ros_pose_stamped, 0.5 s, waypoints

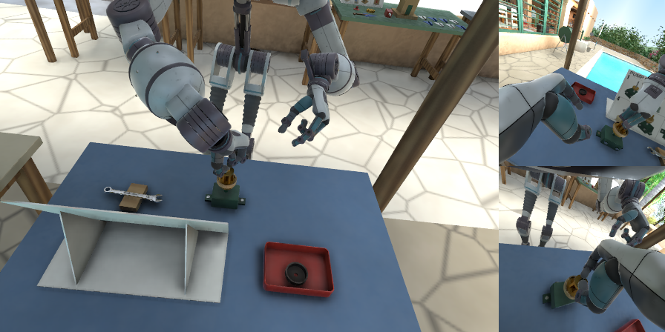R 712 173 136, 1 0 -100, -91 42 -1, 0, tips 24 44 133, 27 72 136, 9 54 82. L 569 317 197, 54 -54 -64, -71 -71 -1, 26, tips 22 -26 153, 22 -90 155, 9 -54 92. Camera 1274 307 716, -71 -10 -69, -23 97 10
right_pose: {position: {x: 0.7123, y: 0.1727, z: 0.1358}, orientation: {x: -0.538, y: 0.843, z: -0.003, w: 0.003}}
right_gripper: {position: 0.0000}
right_thumb: {thumb_x: 0.0243, thumb_y: 0.0438, thumb_z: 0.1329}
right_index: {index_x: 0.0269, index_y: 0.0717, index_z: 0.1356}
right_middle: {middle_x: 0.0090, middle_y: 0.0542, middle_z: 0.0817}
left_pose: {position: {x: 0.5694, y: 0.3170, z: 0.1968}, orientation: {x: 0.836, y: -0.349, z: 0.392, w: 0.160}}
left_gripper: {position: 0.0256}
left_thumb: {thumb_x: 0.0216, thumb_y: -0.0259, thumb_z: 0.1531}
left_index: {index_x: 0.0218, index_y: -0.0900, index_z: 0.1550}
left_middle: {middle_x: 0.0090, middle_y: -0.0538, middle_z: 0.0923}

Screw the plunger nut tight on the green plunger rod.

right_pose: {position: {x: 0.7139, y: 0.1720, z: 0.1356}, orientation: {x: -0.115, y: 0.993, z: -0.002, w: 0.005}}
right_thumb: {thumb_x: 0.0244, thumb_y: 0.0502, thumb_z: 0.1298}
right_index: {index_x: 0.0280, index_y: 0.0652, index_z: 0.1326}
right_middle: {middle_x: 0.0090, middle_y: 0.0552, middle_z: 0.0787}
left_pose: {position: {x: 0.5697, y: 0.3164, z: 0.1968}, orientation: {x: 0.836, y: -0.349, z: 0.391, w: 0.160}}
left_gripper: {position: 0.0257}
left_thumb: {thumb_x: 0.0218, thumb_y: -0.0262, thumb_z: 0.1531}
left_index: {index_x: 0.0216, index_y: -0.0899, index_z: 0.1549}
left_middle: {middle_x: 0.0089, middle_y: -0.0536, middle_z: 0.0916}
